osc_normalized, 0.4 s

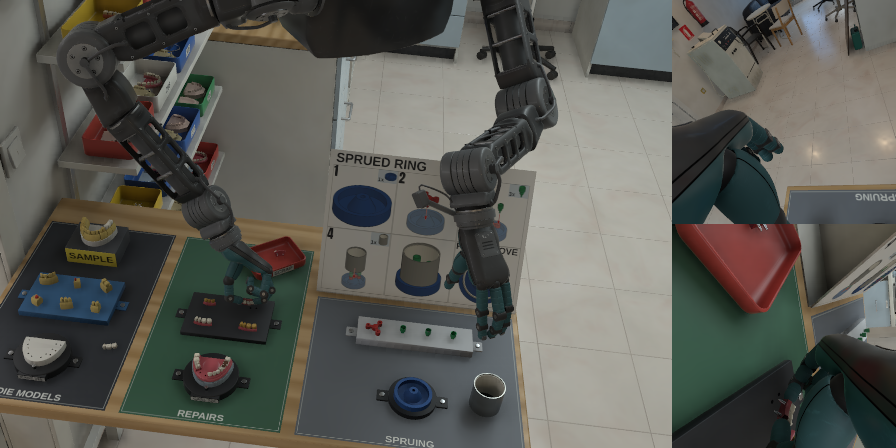R 192 -352 923, 51 -34 -79, 27 94 -22, 10, tips 18 29 106, 18 63 107, 6 44 68, -10 41 60. L 561 -128 1164, -1 -6 -100, -99 11 0, 96, tips 15 12 123, 21 -106 124, 4 -106 125, -13 -107 122. Camera 1199 -797 2053, -65 41 -63, 49 87 6

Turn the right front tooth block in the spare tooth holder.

[0.020, 0.018, -0.003, 0.028, -0.297, -0.326, 0.83, 0.000, 0.000, 0.000, 0.000, 0.000, 0.000, 0.000, 0.000, 0.000, 0.000, 0.000, 0.000, 0.000, 0.000, 0.000, 0.000, 0.000, 0.000, -1.00, 0.000, 0.000, 0.000, 0.000, 0.000, 0.000, 0.000, 0.000, 0.000, 0.000, 0.000, 0.000]
